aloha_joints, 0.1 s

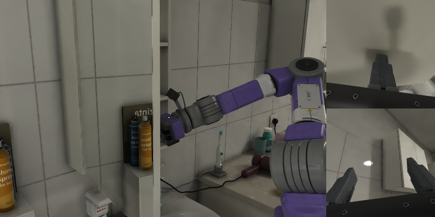R joints 4 71 8 76 -24 -102 148, 683 -107 1287, 65 3 76, -10 -99 13, 94. L joints -34 72 -112 139 -40 5 -70, 147 554 1271, -40 87 -29, 91 41 0, 0. Torso joints 387. Camera -581 442 1530, 97 5 -23, 5 -100 0
[-0.592, 1.254, -1.959, 2.419, -0.706, 0.089, -1.221, 0.00, 0.071, 1.239, 0.133, 1.334, -0.413, -1.774, 2.584, 1.00, 0.387]

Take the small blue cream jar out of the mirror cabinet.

[-0.617, 1.274, -2.006, 2.427, -0.736, 0.000, -1.242, 0.00, 0.081, 1.327, 0.183, 1.208, -0.414, -1.805, 2.664, 1.00, 0.387]
